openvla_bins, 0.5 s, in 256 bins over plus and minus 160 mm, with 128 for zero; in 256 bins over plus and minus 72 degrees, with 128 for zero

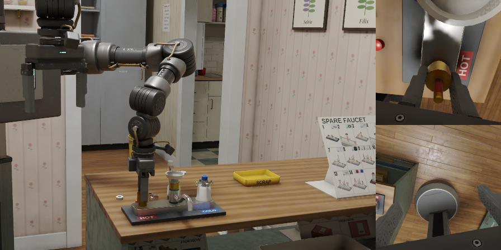R -270 -43 979, -4 98 19, -65 12 -75, 110. L -135 209 1428, -4 98 18, 27 19 -95, 32. Base. Camera 550, 4 -98 -19

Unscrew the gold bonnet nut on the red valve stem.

128 128 128 128 128 128 255 128 127 128 132 29 109 54 128 128 128
